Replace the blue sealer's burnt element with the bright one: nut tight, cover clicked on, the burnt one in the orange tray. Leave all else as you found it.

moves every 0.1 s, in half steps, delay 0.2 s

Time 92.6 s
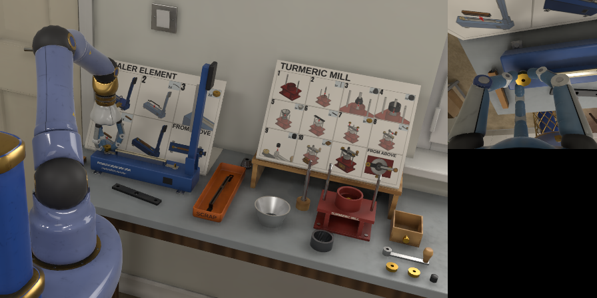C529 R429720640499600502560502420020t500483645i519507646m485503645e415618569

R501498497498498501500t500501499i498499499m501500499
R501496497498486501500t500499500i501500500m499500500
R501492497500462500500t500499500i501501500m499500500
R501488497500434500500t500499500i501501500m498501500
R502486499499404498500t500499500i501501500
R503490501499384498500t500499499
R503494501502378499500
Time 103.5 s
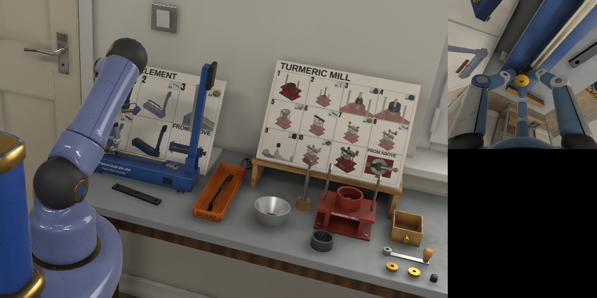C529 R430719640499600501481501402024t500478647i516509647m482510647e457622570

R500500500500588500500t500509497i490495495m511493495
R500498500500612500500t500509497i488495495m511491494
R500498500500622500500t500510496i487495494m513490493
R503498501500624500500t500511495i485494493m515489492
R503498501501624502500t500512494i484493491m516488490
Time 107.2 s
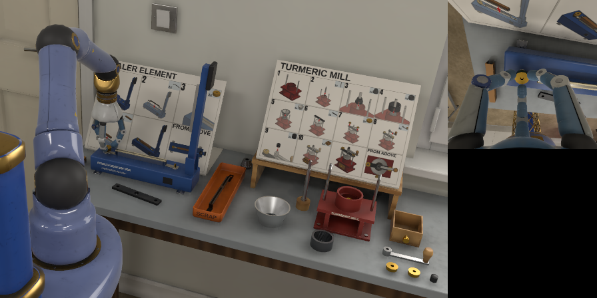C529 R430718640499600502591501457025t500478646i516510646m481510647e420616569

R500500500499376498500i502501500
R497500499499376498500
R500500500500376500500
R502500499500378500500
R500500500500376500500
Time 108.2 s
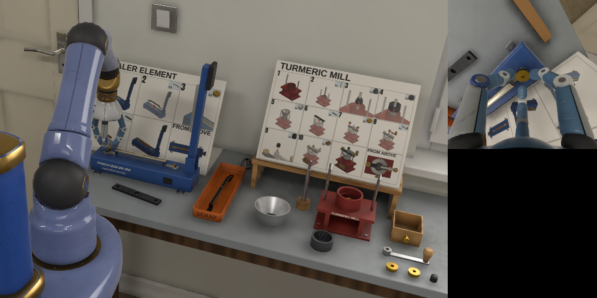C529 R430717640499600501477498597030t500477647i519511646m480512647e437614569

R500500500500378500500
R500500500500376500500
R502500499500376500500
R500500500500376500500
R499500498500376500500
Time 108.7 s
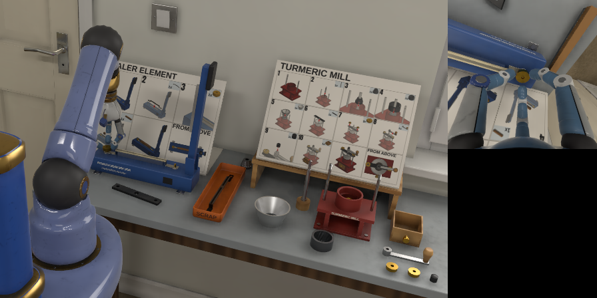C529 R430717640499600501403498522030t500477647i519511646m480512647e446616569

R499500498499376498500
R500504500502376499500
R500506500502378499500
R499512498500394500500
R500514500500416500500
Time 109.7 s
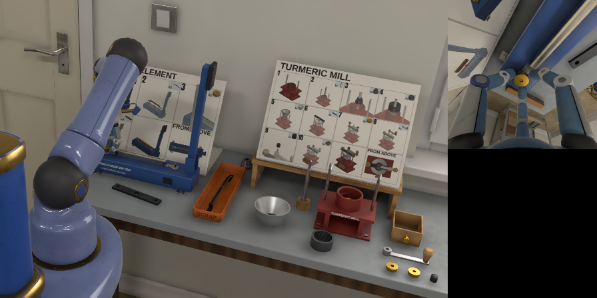C529 R430720640499600501484501401030t500477647i519511646m480512647e457622570

R501500502t500505500i497498501m505497500
Rt500505500i496498500
R501500502500502500500t500500499i495497500m505497500
Ri497498499m501500499
Rt500506498i494496497m507495496
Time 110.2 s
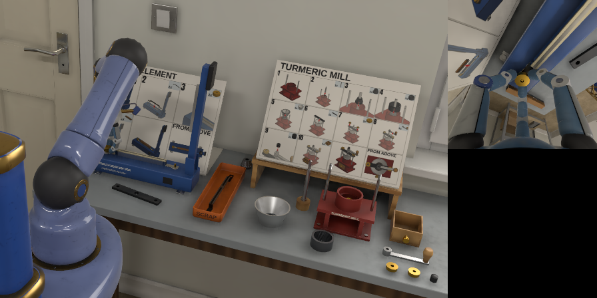C529 R430720640499600501483501401024t500480647i517510647m483510648e457622571

R500500500500506500500t500512496i487493493m513492493
R500498500500528500500t500515494i483490490m518489490
R500498500500556500500
R500498500500588500500i483492491
R500498500500612500500
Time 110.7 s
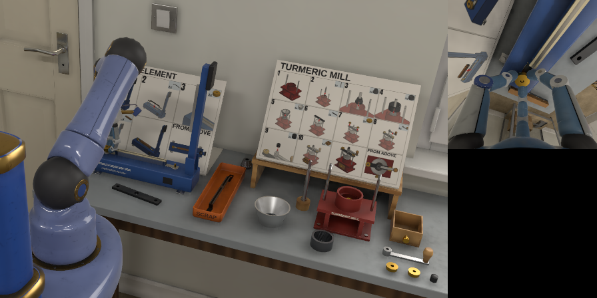C529 R430720640499600501463500407020t500482646i516508646m484510647e456622571

R500498500500622500500
R500498500500624500500
R500498500500624500500
R501498502500624500500
R501498502501624502500
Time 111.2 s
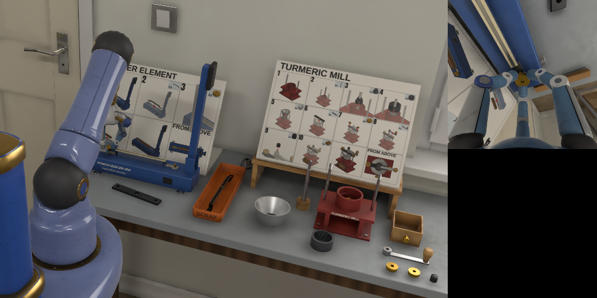C529 R430720640499600501401499487020t500483646i516508646m485510647e447618570

R503498501501626502500i482494491
R503498501500624500500
R503498501500624500500
R503498501500624500500
R503498501501624502500
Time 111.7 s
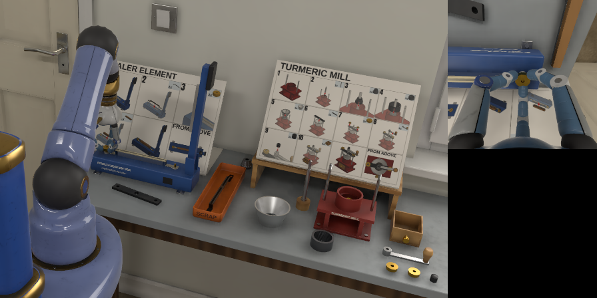C529 R430720640499600501445498583020t500483646i516508647m485510647e439616570

R503498503501626502500
R503498501500624500500
R503498501500624500500i481495490
R503498501500624500500
R504498501500624500500
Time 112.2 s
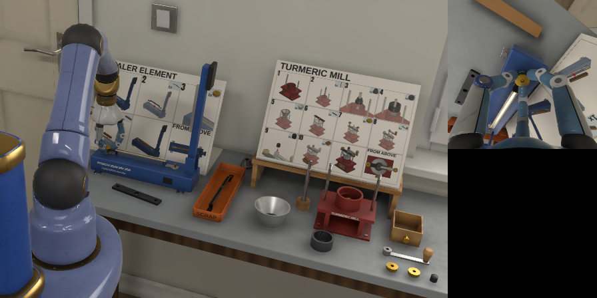C529 R430720640499600501551500586020t500482646i516508647m485510647e430616570

R504498501500624500500m514487491
R504498501501626502500
R504498501501626502500
R502498499501626502500i482496491
R502498499500622500500
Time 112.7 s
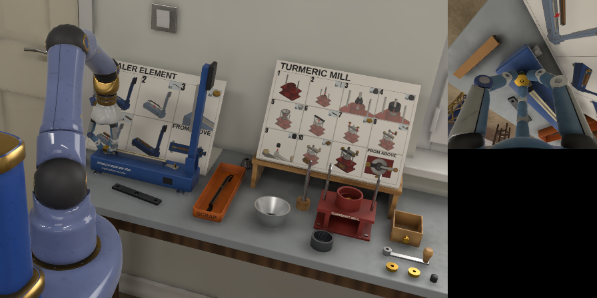C529 R430720641498600501600502491020t500482646i515509646m484509647e421617570

R502498499500606500500t500514493i484495492
R502496499500586500500
R502496499500550500500
Ri485494492m518490490
hold
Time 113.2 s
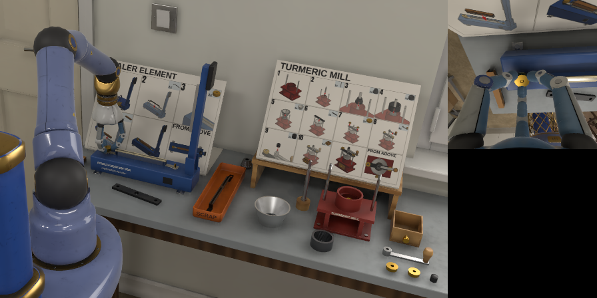C529 R430720641498600501560502420020t500482646i514510646m483509647e415619570

hold
Rt500507497i492497497m509495496
R499494498500492500500t500499500i499500500m500499500
R499490498500470500500i501500500m499500500
R499488498500444500500t500499500i501501500m499501500
R501488497500412500500t500499499i502501499m499501499
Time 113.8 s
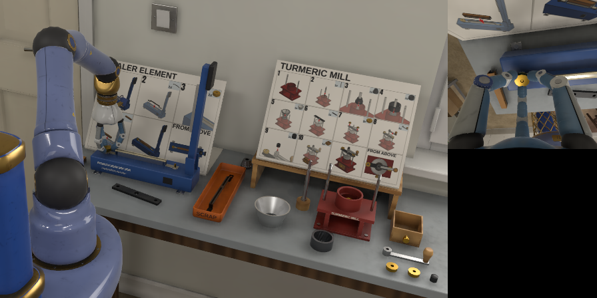C529 R430720641499600501566502425024t500481647i515511647m481510648e416619570

R502488499501388497500t500498500i503502500m498502500
R500492500501378497500t500497500i503501500m498501500
R497496499500376500500i503500501m499501500
R500500500500376500500i502500500
R502500499500376500500t500499500
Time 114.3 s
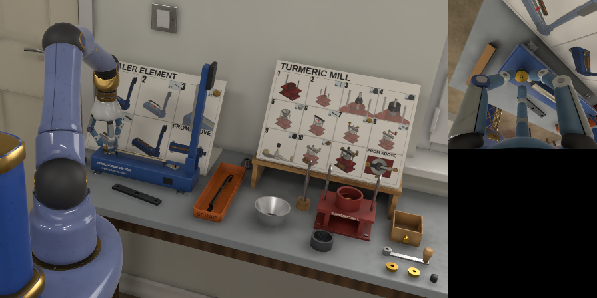C529 R430717640499600501599501511029t500478646i518512646m480511647e423615569

R500500500499376498500i501500500
R500500500499376498500e525498500
R499500498500376500500
R499500498500376500500
R502498499500376500500
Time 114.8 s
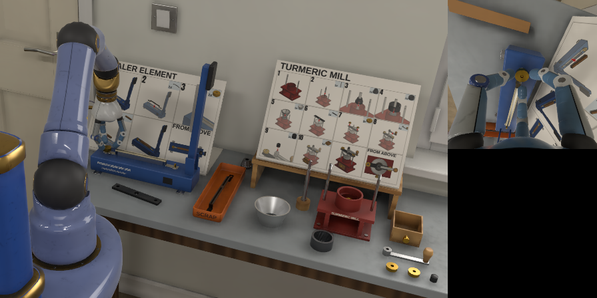C529 R430717640499600501533499594030t500477646i519511647m480512647e431614569

R500500500499378498500
R500500500499376498500
R500500500500376500500
R499500498500376500500
R499500498500376500500
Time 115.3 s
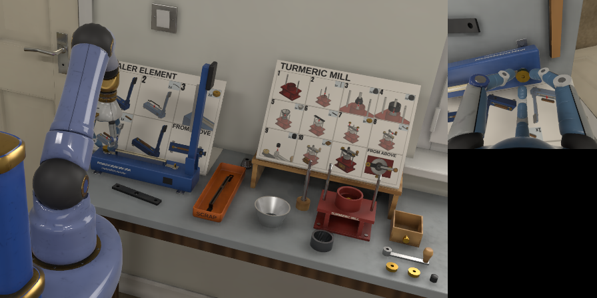C529 R430717640499600501429498571030t500477646i520511647m480512647e440615569

R499500498499376498500
R500500500499376498500
R500500500500376500500
R500500500500376500500
R500504500500376500500
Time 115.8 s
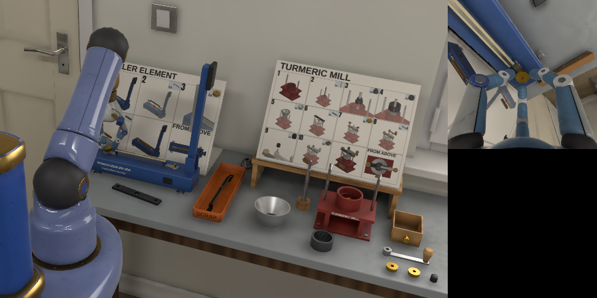C529 R430717640499600501406499467030t500477646i520511647m480512647e448617569

R499508498502378499500
R499512498502394499500
R500514500500416500500
R498510501500452500500
R500504500500482500500
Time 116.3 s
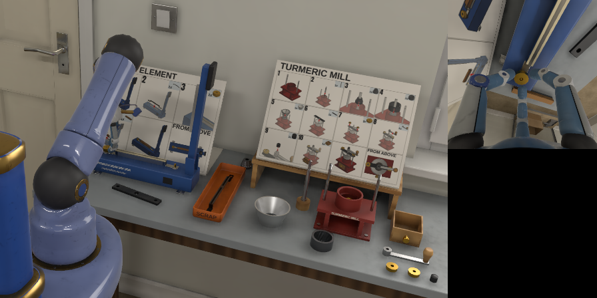C529 R430719640499600501476501403030t500477646i520511647m480512647e456621570

hold
hold
R503500501t500502500i498499500m503498499
R503498501t500504500i496497500m505497499
R503498501500502500500t500504500m505497500
Rt500504500i496497500m504498500
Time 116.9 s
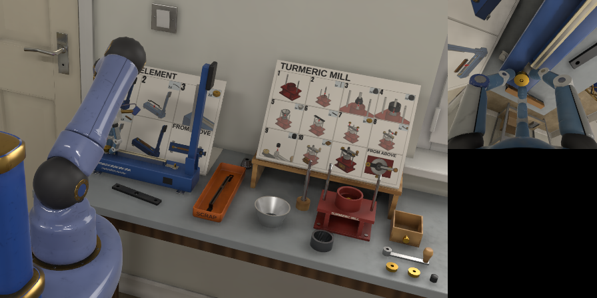C529 R430720640499600501484501401028t500478646i519511647m481511647e456622571

R500500500500502500500t500499500i495498500m499500500
R500500500500506500500t500504498i495497497m506496497
R500500500500528500500t500512495i486492492m516491492
R500500500500556500500t500516493i482490488m522488488
R500498500500588500500i482491489m520487488
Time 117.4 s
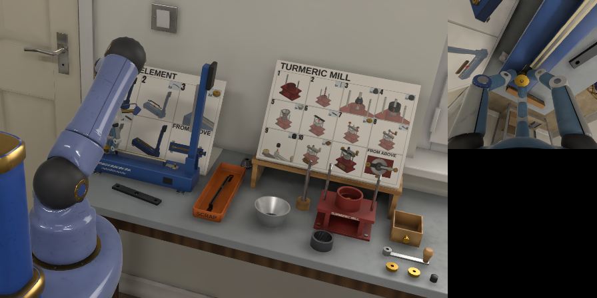C529 R430720640499600501479501402022t500481646i515508647m483510647e456621571

R500498500500610500500t500514493i480491488m520486487
R500498500501620502500t500516492i477490486m522484485
R501498502501622502500t500518490i475489484m525482483
R501498502500624500500t500519490i474489483m525482482
R501498502500626500500t500518490
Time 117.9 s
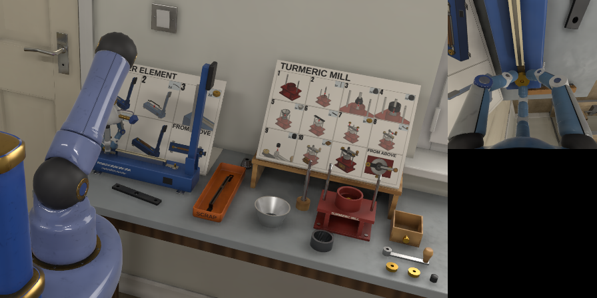C529 R430720640498600501411499454019t500483646i515507646m484511647e449618570

R501498502500624500500i473489483m525481482
R503498501500622500500
R503496503500624500500
R503496503500624500500
R505496503501624502500
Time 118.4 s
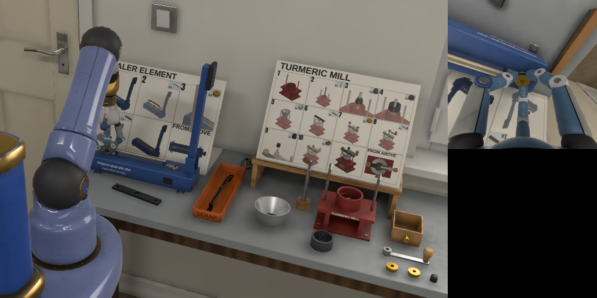C529 R430720640499600501420498559019t500483645i515507646m485511646e440616570

R505496503501624502500i472490483m524481482
R505496503500624500500
R504496501500624500500
R506498500500624500500
R506498500500622500500i472491483
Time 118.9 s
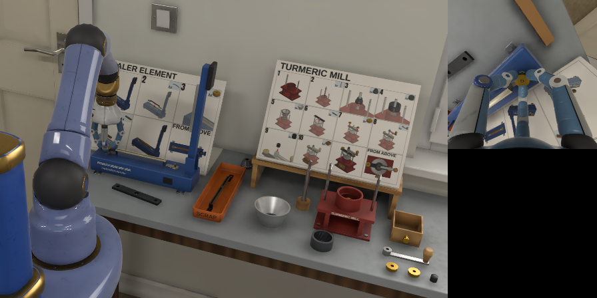C529 R430720640499600501518499598019t500483646i515507646m485510646e431616570

R506498498500622500500
R504500499501622502500i471493483m522480483
R504502499501608502500
R504500499501586502500
R503500497500550500500
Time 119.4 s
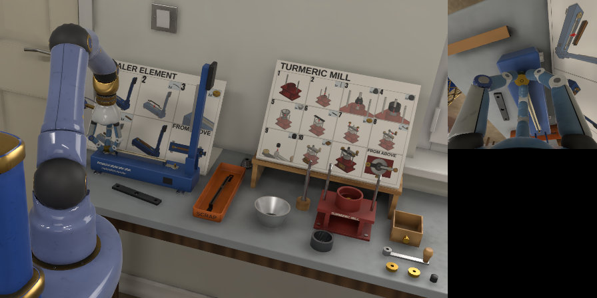C529 R430721641499600501596501529019t500482646i515506646m485510646e423617570

R503500497500520500500
hold
hold
R501498497498512501500
R501496497498526501500
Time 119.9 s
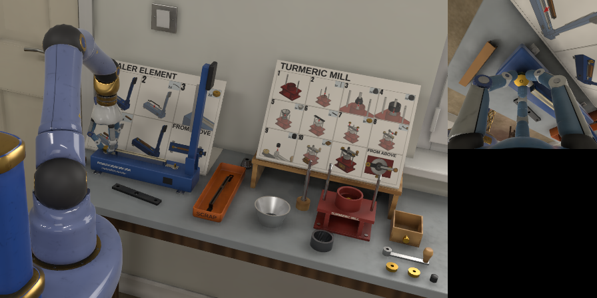C529 R430721641499600502600501499019t500482646i515507646m484509646e421617570

R501496497500532500500i472494482m523480482
R501496497500534500500
R501496497500534500500
R501496497500534500500
R501496497500534500500
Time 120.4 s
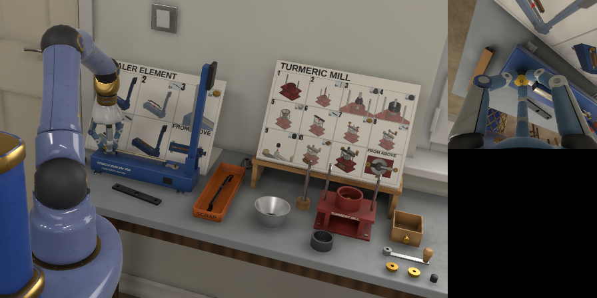C529 R430721641499600501597502475019t500482646i514506646m484509646e419618570

R501496497500532500500
R501496497500526500500
R501496497500518500500i471496483m523478482
R499496498500512500500
R499496498500512500500
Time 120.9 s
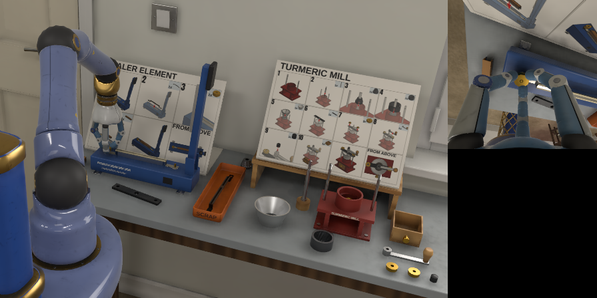C529 R430721641499600501587502451019t500482646i515506646m485511646e417618570

R499496498500512500500
R499496498500512500500i471497483m522477482
R499496498500512500500
R499496498500512500500m521476482
R499496498500512500500
